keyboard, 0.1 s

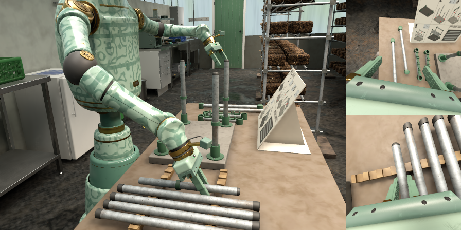R 74 453 702, 47 87 -14, -28 0 -96, 21. L 269 206 1578, 50 81 -31, -52 0 -85, 110. Base. Camera 483, -1 30 95, 100 4 0

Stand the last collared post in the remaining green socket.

R> r20 w4 l1 x21
